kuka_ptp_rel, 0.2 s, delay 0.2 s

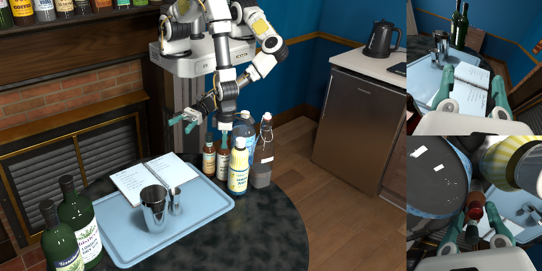R joints 2 46 -5 112 10 22 117, 430 -226 165, 0 0 -100, 74 -67 0, 39. L joints -9 102 51 98 131 47 -47, 271 -309 177, 22 -97 -12, -98 -22 0, 69. Torso joints 939. Camera 1178 -892 840, -66 51 -55, 60 80 1

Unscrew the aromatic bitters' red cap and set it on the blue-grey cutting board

R: GRIP(0.0)
